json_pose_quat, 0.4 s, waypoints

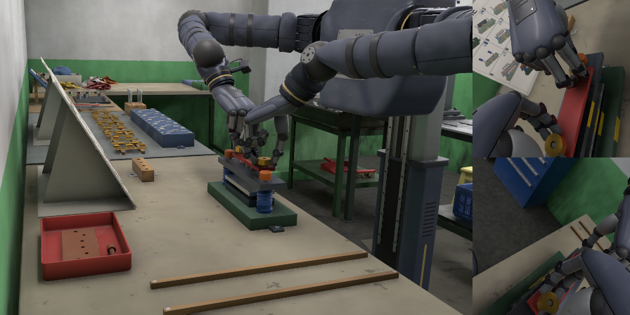R 389 -22 123, 0 0 -100, -27 96 0, 16, tips 13 31 123, 24 61 125, 4 64 125, -10 42 56, -22 42 51. L 403 99 123, 0 0 -100, -61 79 0, 22, tips 15 -29 125, 24 -65 126, 6 -66 125, -10 -40 66, -21 -39 60. Base. Camera 916 945 352, -46 -86 -23, -89 46 3
{"right": {"position": [0.389, -0.022, 0.123], "rotation": [0.001, 0.135, -0.991, -0.002], "gripper": 0.016, "thumb": [0.013, 0.031, 0.123], "index": [0.024, 0.061, 0.125], "middle": [0.004, 0.064, 0.125], "ring": [-0.010, 0.042, 0.056], "little": [-0.022, 0.042, 0.051]}, "left": {"position": [0.403, 0.099, 0.123], "rotation": [0.002, -0.323, 0.946, 0.002], "gripper": 0.022, "thumb": [0.015, -0.029, 0.125], "index": [0.024, -0.065, 0.126], "middle": [0.006, -0.066, 0.125], "ring": [-0.010, -0.040, 0.066], "little": [-0.021, -0.039, 0.060]}, "base": [0.000, 0.000, 0.000]}

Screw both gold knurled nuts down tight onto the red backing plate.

{"right": {"position": [0.390, -0.021, 0.124], "rotation": [0.001, 0.131, -0.991, 0.000], "gripper": 0.002, "thumb": [0.024, 0.065, 0.107], "index": [0.021, 0.045, 0.118], "middle": [0.005, 0.045, 0.116], "ring": [-0.010, 0.041, 0.057], "little": [-0.021, 0.041, 0.052]}, "left": {"position": [0.403, 0.100, 0.123], "rotation": [-0.002, -0.239, 0.971, 0.001], "gripper": 0.003, "thumb": [0.018, -0.061, 0.110], "index": [0.021, -0.046, 0.119], "middle": [0.005, -0.049, 0.117], "ring": [-0.010, -0.040, 0.061], "little": [-0.020, -0.039, 0.056]}, "base": [0.000, 0.000, -0.001]}
